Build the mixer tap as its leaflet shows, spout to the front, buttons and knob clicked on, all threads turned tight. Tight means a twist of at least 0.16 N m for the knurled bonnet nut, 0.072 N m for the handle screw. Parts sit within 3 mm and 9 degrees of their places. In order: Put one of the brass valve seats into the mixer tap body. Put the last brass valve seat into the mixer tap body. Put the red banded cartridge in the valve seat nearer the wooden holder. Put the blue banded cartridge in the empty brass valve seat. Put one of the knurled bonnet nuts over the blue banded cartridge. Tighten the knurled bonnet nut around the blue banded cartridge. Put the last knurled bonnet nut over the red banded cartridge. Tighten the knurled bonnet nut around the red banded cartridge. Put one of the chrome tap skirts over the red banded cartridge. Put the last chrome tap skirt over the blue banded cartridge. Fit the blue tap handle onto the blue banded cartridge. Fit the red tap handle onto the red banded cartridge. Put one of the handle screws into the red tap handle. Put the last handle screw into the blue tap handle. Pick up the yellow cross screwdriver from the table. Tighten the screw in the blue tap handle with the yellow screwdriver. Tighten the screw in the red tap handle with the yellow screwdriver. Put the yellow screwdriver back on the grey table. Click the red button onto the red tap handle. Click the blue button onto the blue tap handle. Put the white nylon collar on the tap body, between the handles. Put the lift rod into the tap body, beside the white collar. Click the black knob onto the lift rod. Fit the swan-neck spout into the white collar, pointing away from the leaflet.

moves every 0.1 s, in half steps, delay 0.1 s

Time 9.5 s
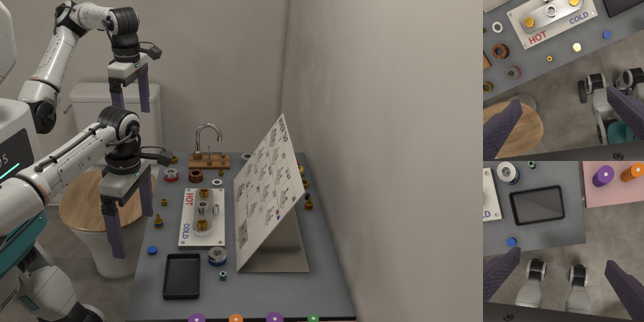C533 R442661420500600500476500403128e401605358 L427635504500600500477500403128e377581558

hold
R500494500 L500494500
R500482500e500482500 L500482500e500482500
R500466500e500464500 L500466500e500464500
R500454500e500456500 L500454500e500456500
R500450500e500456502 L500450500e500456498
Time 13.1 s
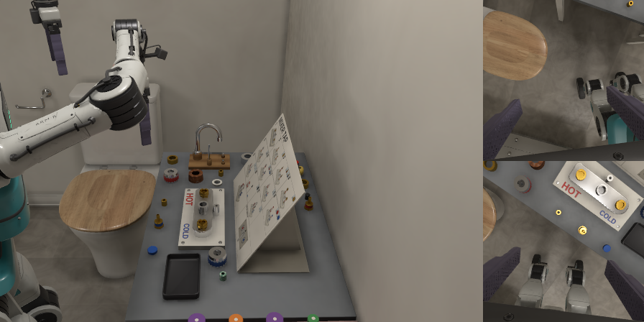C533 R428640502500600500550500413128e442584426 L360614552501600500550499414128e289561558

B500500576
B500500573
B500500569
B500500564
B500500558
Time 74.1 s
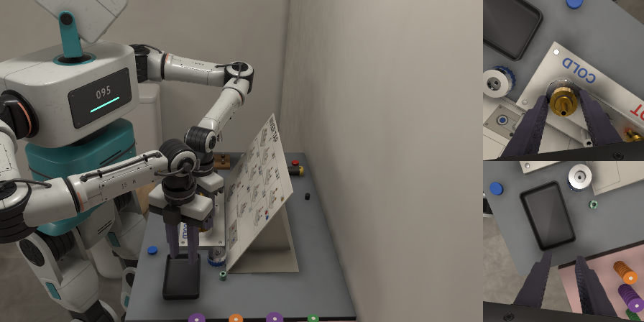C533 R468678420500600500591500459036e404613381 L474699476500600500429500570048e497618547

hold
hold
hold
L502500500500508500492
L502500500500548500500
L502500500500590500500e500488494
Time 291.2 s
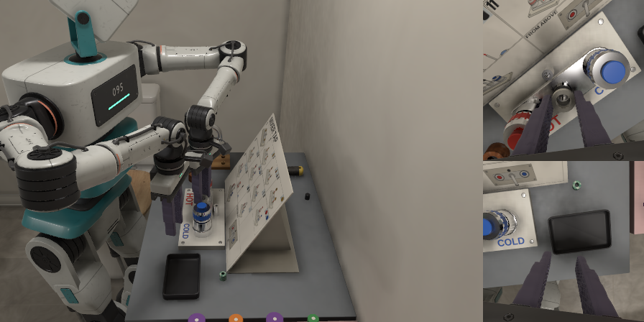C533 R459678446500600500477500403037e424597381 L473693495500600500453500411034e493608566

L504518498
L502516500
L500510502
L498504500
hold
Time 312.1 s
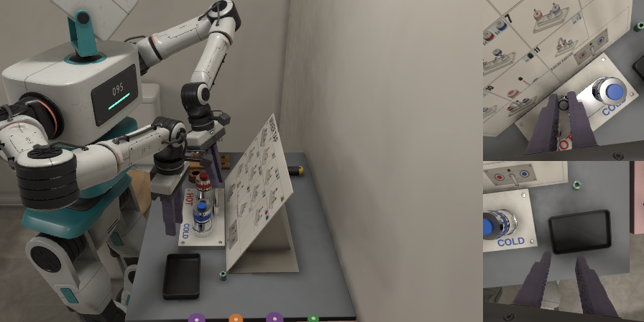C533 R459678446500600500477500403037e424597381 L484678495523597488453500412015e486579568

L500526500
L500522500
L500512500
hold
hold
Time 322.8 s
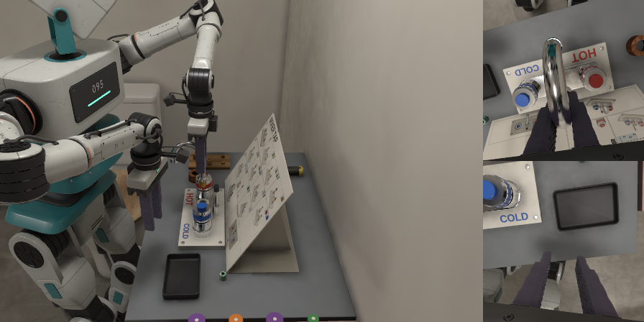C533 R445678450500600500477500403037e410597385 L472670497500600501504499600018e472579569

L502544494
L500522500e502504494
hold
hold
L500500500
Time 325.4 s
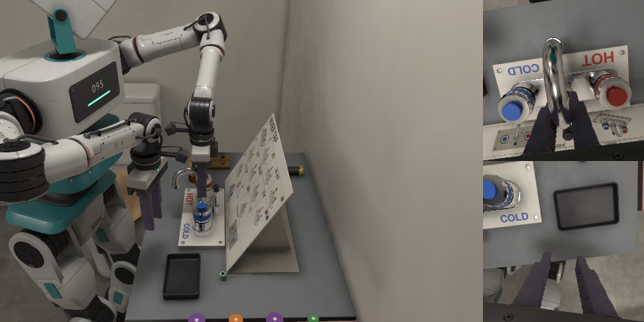C533 R445678450500600500477500403037e410597385 L473688495500600500496500600018e476587562

hold
L500500500
hold
L500488500
L500466500
L500448500
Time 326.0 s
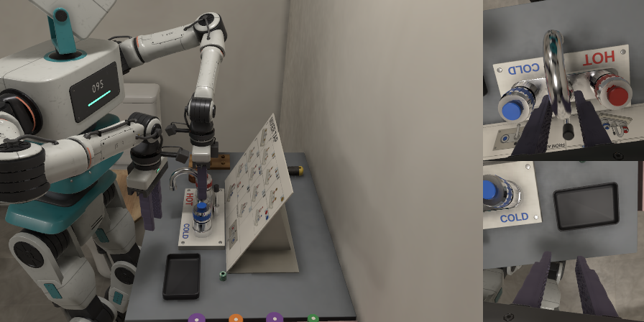C533 R445678450500600500477500403037e410597385 L473687495500600500496500600034e476587563

L500440500
L500438500
L500436500
L500436500
L500438502
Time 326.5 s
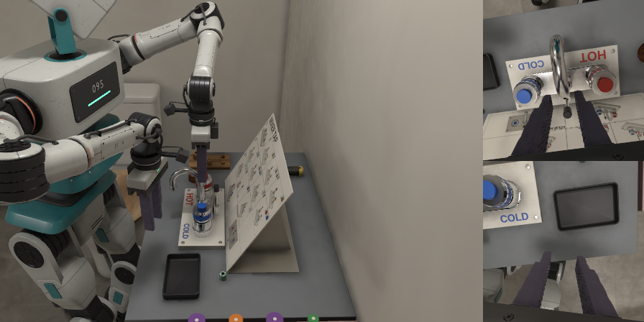C533 R445678450500600500477500403037e410597385 L473671495500600500496500600034e473580567

L498452512
L498470530
L496494552e488490548
L496514576
L494532590
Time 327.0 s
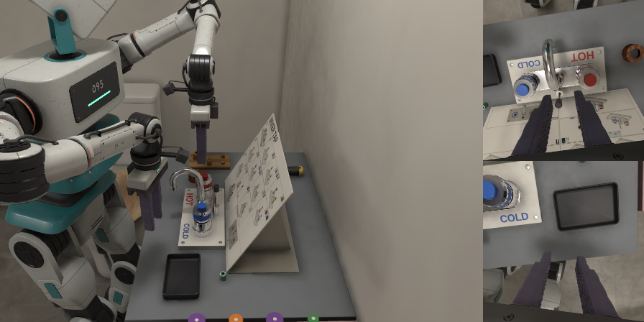C533 R445678450500600500477500403037e410597385 L473661501500600500496500600034e470575575

L492542594
L492550588502500500500
L494552580
L496548562
L496540540
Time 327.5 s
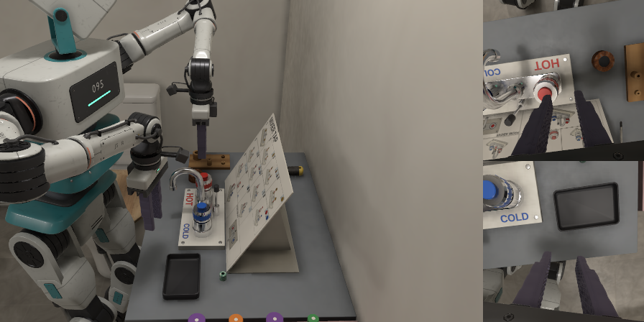C533 R445678450500600500477500403037e410597385 L471672525500600500496500600034e465582597

L498526522
L500510508
L500502502
hold
hold
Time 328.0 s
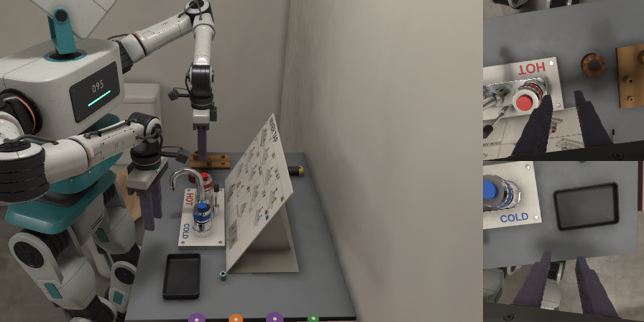C533 R445678450500600500477500403037e410597385 L471678531500600500496500600034e464586602

hold
hold
hold
hold
hold
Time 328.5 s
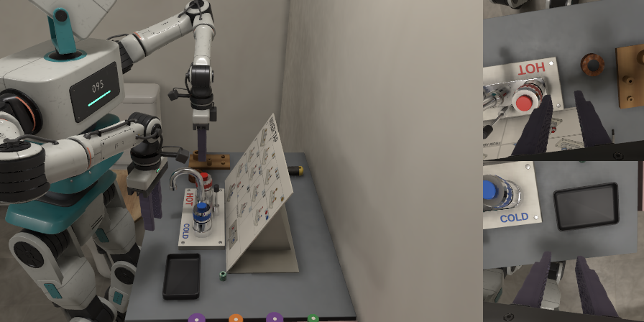C533 R445678450500600500477500403037e410597385 L470678531500600500496500600034e464586602

hold
hold
hold
hold
hold
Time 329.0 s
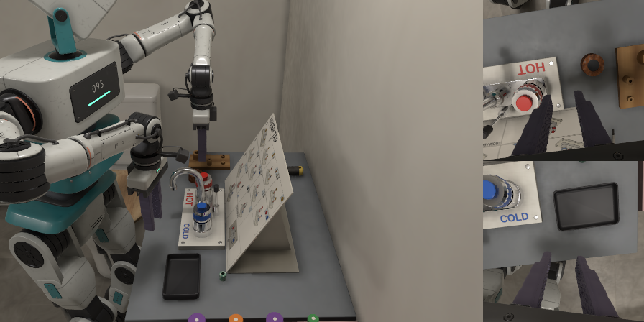C533 R445678450500600500477500403037e410597385 L470678531500600500496500600034e464586602

done
